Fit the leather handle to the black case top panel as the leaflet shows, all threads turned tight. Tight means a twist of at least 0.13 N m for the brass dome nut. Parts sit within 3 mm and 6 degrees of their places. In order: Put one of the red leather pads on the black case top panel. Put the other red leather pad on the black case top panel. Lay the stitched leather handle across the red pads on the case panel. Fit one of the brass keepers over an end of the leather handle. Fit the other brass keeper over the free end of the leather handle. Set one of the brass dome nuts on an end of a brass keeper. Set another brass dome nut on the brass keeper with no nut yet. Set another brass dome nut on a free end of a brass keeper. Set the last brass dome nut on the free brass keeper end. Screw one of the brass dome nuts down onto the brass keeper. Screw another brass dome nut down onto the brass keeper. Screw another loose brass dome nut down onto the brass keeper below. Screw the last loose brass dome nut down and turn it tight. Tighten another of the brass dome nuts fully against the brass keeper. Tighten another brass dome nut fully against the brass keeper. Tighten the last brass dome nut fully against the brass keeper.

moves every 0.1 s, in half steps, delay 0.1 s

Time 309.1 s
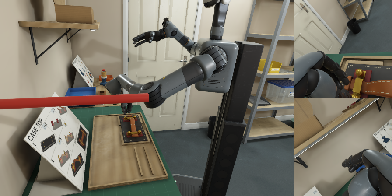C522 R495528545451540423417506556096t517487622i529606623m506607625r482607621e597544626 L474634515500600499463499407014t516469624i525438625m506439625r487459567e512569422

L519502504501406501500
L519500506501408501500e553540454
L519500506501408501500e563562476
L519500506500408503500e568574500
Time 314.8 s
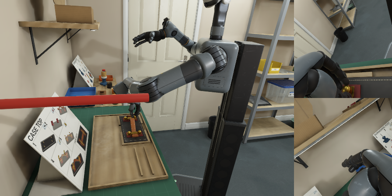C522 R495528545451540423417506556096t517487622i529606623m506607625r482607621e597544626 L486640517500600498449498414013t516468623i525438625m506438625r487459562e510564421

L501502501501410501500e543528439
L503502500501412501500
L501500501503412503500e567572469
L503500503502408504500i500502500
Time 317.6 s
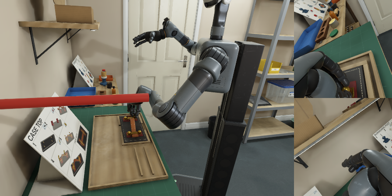C522 R495528545450540423417506556096t517487622i529606623m506607625r482607621e597544626 L487640517500600499544499410008t517466624i525441624m506441624r487459562e522575411

L496508496500588497500
L494508495500584497500
L494508495500582497500t498494498e462472550
L494508497500590497500
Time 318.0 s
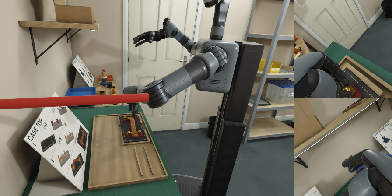C522 R496528545450540423417506556096t517487622i529606623m506607625r482607621e597544626 L487640517499600499479499402008t518465623i525440624m506441624r487459562e510561418

L496506499500602497500
L496506499500610497500
L496506502500614497500
L496504502499614499500e485494619
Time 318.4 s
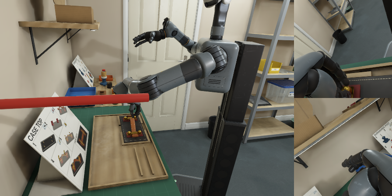C522 R495528545450540423417506556096t517487622i529606623m506607625r482607621e597544626 L486641517500600500417500445008t517464623i525440624m506440625r487459562e505563438

L497504500499614499500
L497504500499600499500
L499502501497576500500
L500502500499546501500
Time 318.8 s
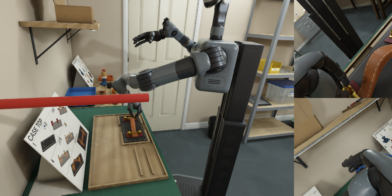C522 R495528546450540423417506556096t517487622i529606623m506607625r482607621e597544626 L486641517500600500402500519008t516464623i525440624m506440625r487459562e505561457

L499504499500520500500e501492517
hold
hold
L500498500499496501500t500494498i500503499m500505498r500499499
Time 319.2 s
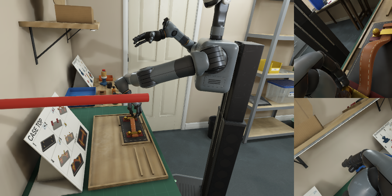C522 R495528545450540423417506556096t517487622i529606623m506607625r482607621e597544626 L486641517500600500406500533008t516465623i525440624m506440625r487459562e505560459

L499494501499488501500t500497499i500501499m500502499r500500499
L499496501500470500500t500501500i500499500m500499500r500501500
L500500500500448500500i500498501m500499500r500501501
L500502497501424501500t500503501i500498501m500498500
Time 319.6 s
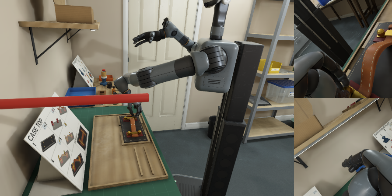C522 R495528545451540423417506556096t517487622i529606623m506607625r482607621e597544626 L486640517500600499401500517007t516464623i525441624m506440625r487460562e504560454

L501502499501406501500e499508409
L501502499501398501500
L501500499501396501500e512502396
L501500499501394501500i500500499
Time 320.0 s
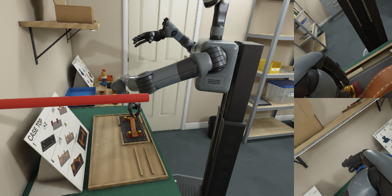C522 R495528545451540423417506556096t517487622i529606623m506607625r482607621e597544626 L486640517499600499414499448012t516466623i525439625m506438625r487460562e505562434

L500502500501396501500
L501502499501404501500
L501502499501410501500e530506435
L501502501503418503500e542532446
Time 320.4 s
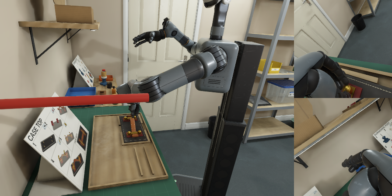C522 R495528545451540423417506556096t517487622i529606623m506607625r482607621e597544626 L486640517500600498473498404012t516466623i525438624m506438625r487460562e510562417

L501500501503424503500
L504500501501420501500e561574472
L503500503500412503500
L503500503499404504500
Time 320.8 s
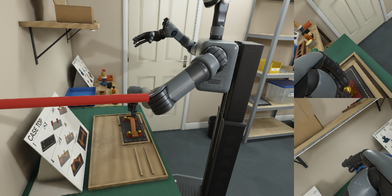C522 R495528545451540423417506556096t517487622i529606623m506607625r482607621e597544626 L487640517502600499534499406012t516466624i525438624m506438625r487460562e523576411

L502500504499398504500
L500500503499394504500
L500500503499394504500
L500498503499396504500t500500499e543558589
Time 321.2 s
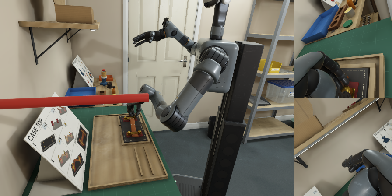C522 R495528545451540423417506556096t517487622i529606623m506607625r482607621e597544626 L487640517501600500590499457012t515466624i525438624m506438625r487460562e538595422

L500498503499398504500
L500498503497414503500
L501500501496434502500
L503500500497462500500t501501501i500500501r500500502e504506542
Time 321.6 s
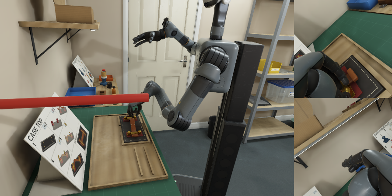C522 R495528545451540423417506556096t517487622i529606623m506607625r482607621e597544626 L486640517500600501597499524012t516466623i525439624m506438625r487460562e544602440

Lr500500503
L500500500499498501500t501501501r500500503
Lr500500502
hold
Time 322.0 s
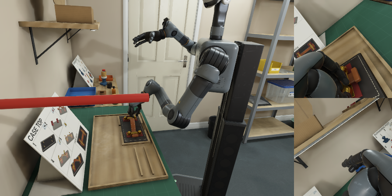C522 R495528545450540423417506556096t517487622i529606623m506607625r482607621e597544626 L487640517500600500594500535013t516468624i525438625m506438625r487460565e544602442

Lt500497500i500503500m500503500r500500501
L500504500500506500500t500494500i499506500m500505500
L500508497500512500500m500505500
L500506497499530499500t500499500i500503500m500501500
